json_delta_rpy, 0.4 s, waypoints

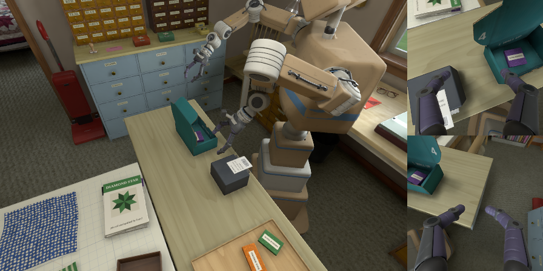R 586 -175 145, 48 56 -67, 76 -65 0, 39, tips 0 -28 146, 0 28 147. L 393 271 123, 59 15 -79, 26 -97 0, 98, tips 0 58 146, 0 -57 147. Base. Camera 366 912 781, 9 -71 -70, -99 -13 0

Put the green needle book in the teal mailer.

{"right": {"position": {"x": 0.1, "y": -1.0, "z": -0.3}, "rotation": {"roll": 0.0, "pitch": 0.1, "yaw": 0.0}, "thumb": {"thumb_x": 0.0, "thumb_y": -0.7, "thumb_z": 0.4}, "index": {"index_x": 0.0, "index_y": -0.5, "index_z": 0.1}}, "left": {"position": {"x": -0.2, "y": -1.1, "z": 0.5}, "grip": 0.78, "thumb": {"thumb_x": 0.0, "thumb_y": 0.5, "thumb_z": -0.2}, "index": {"index_x": 0.0, "index_y": -1.1, "index_z": -0.1}}, "base": {"forward": 8.5, "left": -34.8, "turn_left": 8.4}}
